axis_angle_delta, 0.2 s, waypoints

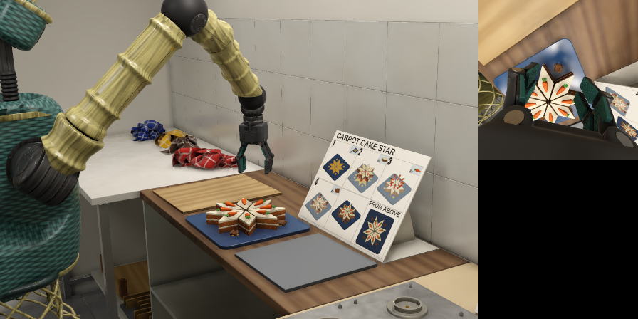R 750 -99 153, 1 0 -100, 65 -76 0, 75. Base. Camera -271 -1744 677, 49 84 -25, 86 -51 -4

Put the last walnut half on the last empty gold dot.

position: -1.9 -1.2 5.0; rotation: -0.05 0.43 0.90 0.6; gripper: 9.1
base: 0.1 0.0 0.0
